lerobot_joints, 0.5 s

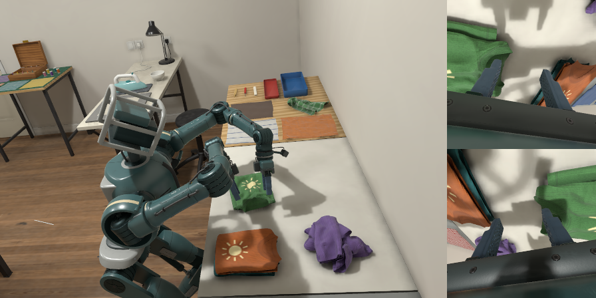R joints 112 -7 -97 98 -84 100 92, 362 53 99, 31 -32 -89, -10 93 -36, 60. L joints 104 37 -99 95 115 -70 -115, 481 77 94, -1 -38 -92, 17 -91 38, 60. Torso joints 253. Base. Camera 503 -1007 950, -13 85 -51, 99 7 -14
{"right_j1.pos": 112.1, "right_j2.pos": -6.6, "right_j3.pos": -97.2, "right_j4.pos": 98.0, "right_j5.pos": -83.7, "right_j6.pos": 100.1, "right_j7.pos": 92.0, "right_grip.pos": 55, "left_j1.pos": 104.4, "left_j2.pos": 36.7, "left_j3.pos": -99.2, "left_j4.pos": 95.0, "left_j5.pos": 114.5, "left_j6.pos": -70.1, "left_j7.pos": -115.4, "left_grip.pos": 55, "t1.pos": 253.0, "forward.pos": 0.0, "left.pos": 0.0, "turn_left.pos": 0.0}

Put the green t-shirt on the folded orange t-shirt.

{"right_j1.pos": 110.7, "right_j2.pos": -5.4, "right_j3.pos": -95.8, "right_j4.pos": 99.0, "right_j5.pos": -85.1, "right_j6.pos": 96.4, "right_j7.pos": 92.9, "right_grip.pos": 57, "left_j1.pos": 105.6, "left_j2.pos": 35.4, "left_j3.pos": -100.7, "left_j4.pos": 94.0, "left_j5.pos": 113.5, "left_j6.pos": -74.2, "left_j7.pos": -114.7, "left_grip.pos": 57, "t1.pos": 252.9, "forward.pos": 0.0, "left.pos": -0.1, "turn_left.pos": 0.0}
